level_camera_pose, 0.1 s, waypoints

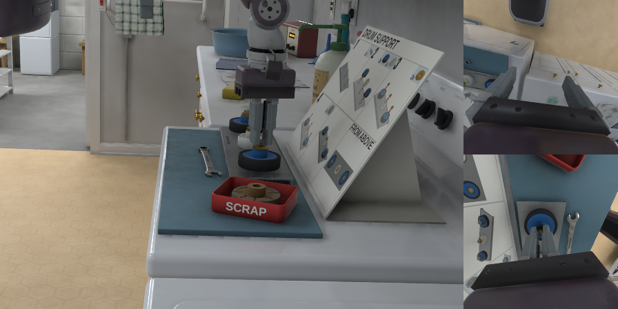R 69 289 1123, 0 100 0, -96 0 -27, 12. L -194 118 1572, 1 100 0, -14 0 99, 94. Base. Camera 370, 2 28 96, 100 -6 0
R517572531500600500404500473012 L451529643501600500486500599094 B500500500

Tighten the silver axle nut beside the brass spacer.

R517572531500600500420500560000 L452529643500600500486500599094
